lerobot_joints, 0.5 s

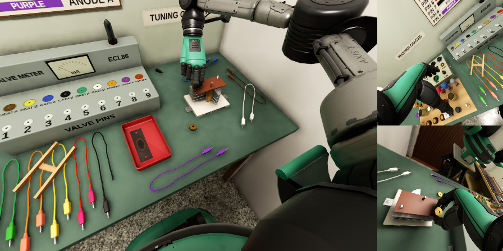R joints 104 40 -107 61 124 -108 -138, 508 -286 903, 0 0 -100, -93 36 0, 20, tips 15 29 124, 23 64 125, 6 64 124, -10 40 63, -21 39 57. L joints 85 127 -51 140 105 -66 20, 320 378 1071, 0 0 -100, -100 0 0, 96, tips 15 12 123, 21 -106 124, 4 -106 125, -13 -107 122, -28 -104 102. Torso joints 221. Base. Head -28 47. Camera 135 -37 1260, 49 -32 -81, -46 -89 7
{"right_j1.pos": 103.7, "right_j2.pos": 40.3, "right_j3.pos": -106.7, "right_j4.pos": 61.0, "right_j5.pos": 123.9, "right_j6.pos": -108.3, "right_j7.pos": -137.8, "right_grip.pos": 21, "right_thumb_x.pos": 15.2, "right_thumb_y.pos": 29.5, "right_thumb_z.pos": 123.8, "right_index_x.pos": 23.2, "right_index_y.pos": 64.3, "right_index_z.pos": 125.1, "right_middle_x.pos": 5.8, "right_middle_y.pos": 64.2, "right_middle_z.pos": 124.4, "right_ring_x.pos": -9.6, "right_ring_y.pos": 39.8, "right_ring_z.pos": 63.2, "right_little_x.pos": -20.8, "right_little_y.pos": 38.9, "right_little_z.pos": 56.9, "left_j1.pos": 85.1, "left_j2.pos": 127.5, "left_j3.pos": -51.4, "left_j4.pos": 140.2, "left_j5.pos": 105.1, "left_j6.pos": -65.5, "left_j7.pos": 19.6, "left_grip.pos": 100, "left_thumb_x.pos": 15.1, "left_thumb_y.pos": 12.0, "left_thumb_z.pos": 123.1, "left_index_x.pos": 21.1, "left_index_y.pos": -105.7, "left_index_z.pos": 124.2, "left_middle_x.pos": 4.0, "left_middle_y.pos": -106.2, "left_middle_z.pos": 125.3, "left_ring_x.pos": -12.5, "left_ring_y.pos": -106.9, "left_ring_z.pos": 121.5, "left_little_x.pos": -28.1, "left_little_y.pos": -104.4, "left_little_z.pos": 102.2, "t1.pos": 220.7, "forward.pos": 0.0, "left.pos": 0.0, "turn_left.pos": 0.0, "pan.pos": -27.6, "tilt.pos": 47.0}

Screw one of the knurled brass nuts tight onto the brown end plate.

{"right_j1.pos": 103.2, "right_j2.pos": 54.5, "right_j3.pos": -104.0, "right_j4.pos": 72.6, "right_j5.pos": 132.2, "right_j6.pos": -87.6, "right_j7.pos": -102.3, "right_grip.pos": 5, "right_thumb_x.pos": 16.0, "right_thumb_y.pos": 38.8, "right_thumb_z.pos": 121.7, "right_index_x.pos": 22.7, "right_index_y.pos": 60.3, "right_index_z.pos": 123.8, "right_middle_x.pos": 5.8, "right_middle_y.pos": 61.7, "right_middle_z.pos": 123.4, "right_ring_x.pos": -9.5, "right_ring_y.pos": 39.9, "right_ring_z.pos": 58.4, "right_little_x.pos": -20.6, "right_little_y.pos": 39.8, "right_little_z.pos": 52.4, "left_j1.pos": 85.1, "left_j2.pos": 127.6, "left_j3.pos": -51.7, "left_j4.pos": 140.3, "left_j5.pos": 104.9, "left_j6.pos": -65.3, "left_j7.pos": 19.6, "left_grip.pos": 100, "left_thumb_x.pos": 15.1, "left_thumb_y.pos": 12.0, "left_thumb_z.pos": 123.1, "left_index_x.pos": 21.1, "left_index_y.pos": -105.7, "left_index_z.pos": 124.2, "left_middle_x.pos": 4.0, "left_middle_y.pos": -106.2, "left_middle_z.pos": 125.3, "left_ring_x.pos": -12.5, "left_ring_y.pos": -106.9, "left_ring_z.pos": 121.5, "left_little_x.pos": -28.1, "left_little_y.pos": -104.4, "left_little_z.pos": 102.2, "t1.pos": 221.8, "forward.pos": -0.1, "left.pos": 0.0, "turn_left.pos": 0.0, "pan.pos": -27.6, "tilt.pos": 47.0}
